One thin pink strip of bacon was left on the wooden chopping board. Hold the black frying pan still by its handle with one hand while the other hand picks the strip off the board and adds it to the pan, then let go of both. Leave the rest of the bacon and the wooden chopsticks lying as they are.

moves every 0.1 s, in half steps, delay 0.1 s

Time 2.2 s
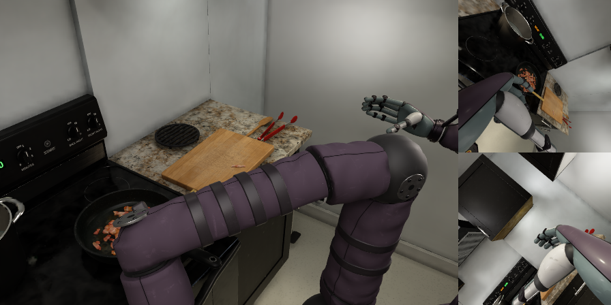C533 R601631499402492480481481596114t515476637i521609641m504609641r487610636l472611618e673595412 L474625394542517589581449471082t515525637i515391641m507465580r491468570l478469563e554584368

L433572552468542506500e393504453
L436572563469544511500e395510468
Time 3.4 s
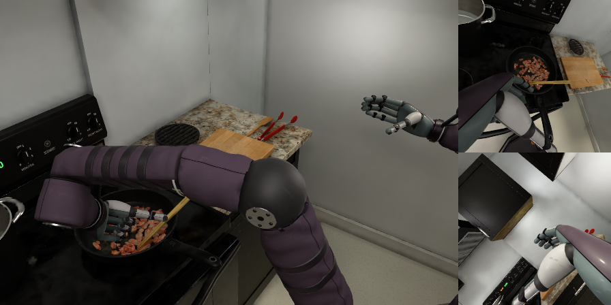C533 R601631499402492480481481596114t515476637i521609641m504609641r487610636l472611618e673595412 L452654422574556537566447447082t515525637i515391641m507465580r491468570l478469563e513589363

hold
hold
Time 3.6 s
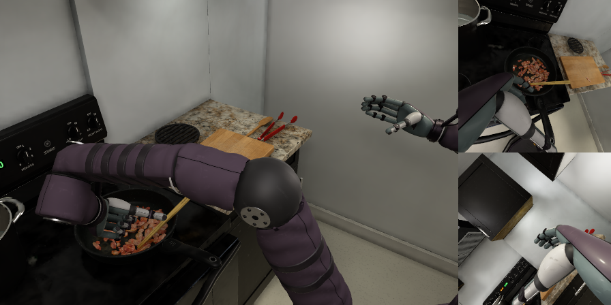C533 R601631499402492480481481596114t515476637i521609641m504609641r487610636l472611618e673595412 L452655424574557535566448446082t515525637i515391641m507465580r491468570l478469563e512590363

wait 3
L503498495
hold
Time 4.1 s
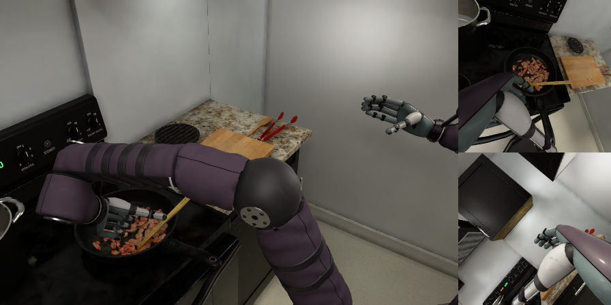C533 R601631499402492480481481596114t515476637i521609641m504609641r487610636l472611618e673595412 L451655424574557535566448446082t515525637i515391641m507465580r491468570l478469563e512590363

hold
hold
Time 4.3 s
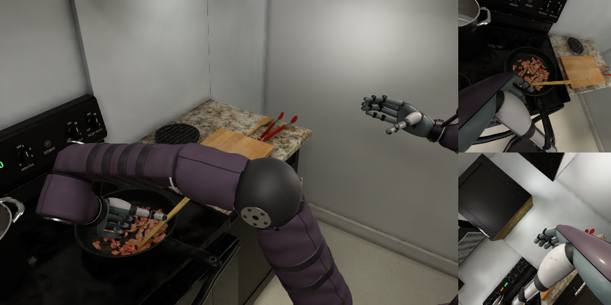C533 R601631499402492480481481596114t515476637i521609641m504609641r487610636l472611618e673595412 L452655424574557535566448446082t515525637i515391641m507465580r491468570l478469563e512590363

R493504493506498499500t500502501i500498500m500498500r500498500l500498501 L508498510501504503500t500498501i500503500
R481508485512496500500t500511502i500488500m500488500r500488500l501490502 L513498525501506506500t500489502i500512500
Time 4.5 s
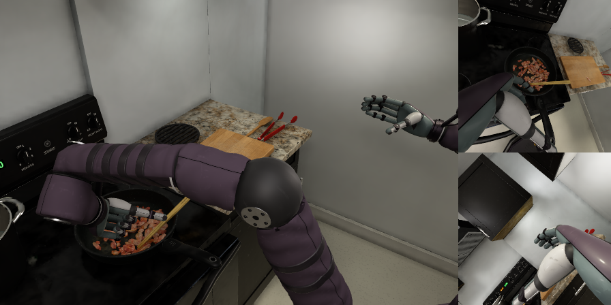C533 R601631499402492480481481596114t515476637i521609641m504609641r487610636l472611618e673595412 L452655424574557535566448446082t515525637i515391641m507465580r491468570l478469563e512590363

R461516475522494500500 L522498547502512511500i500512500
R446522466529492499500t500513501i500488500m500488500r500488500l500488501 L529500566502516515500t500488501i500512500
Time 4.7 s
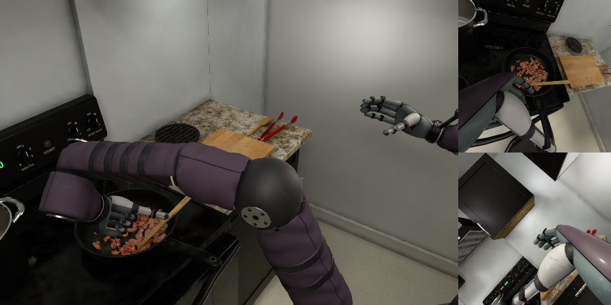C533 R599632498403493478480478595104t515483639i521602641m504602641r487602636l473604621e673595413 L453655426574559534566449444071t515518639i515399641m507465580r491468570l478469563e512590363

R432530454537490498500t500506500i500495500m500495500r500495500l500495500 L539502584503522521500t500486500i500512500
R420534447543490499500t500504500i500495500m500495500r500495500l500496500 L545504597503526525500t500487498i500512498
